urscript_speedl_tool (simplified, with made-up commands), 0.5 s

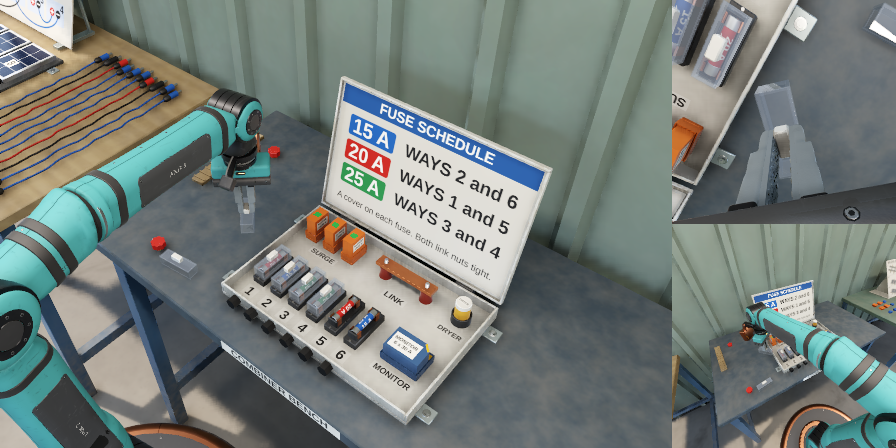R -194 916 991, -1 100 0, -100 -1 -7, 11. Camera 1032, -1 70 71, 100 1 0

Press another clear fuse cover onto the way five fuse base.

speedl(in_tool([0.167, -0.173, 0.000, 0.00, 0.00, 0.72]), a=5)
rq_move(255)
